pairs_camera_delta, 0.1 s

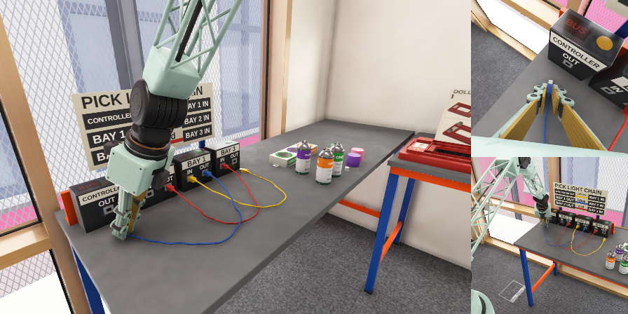R -279 175 624, -39 81 44, 28 -34 90, 15. Camera 410, -2 -94 -35

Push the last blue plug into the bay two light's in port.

position x=+4 y=-14 z=-2 rotation rx=+0.0 ry=+0.0 rz=+0.0 grip=-15
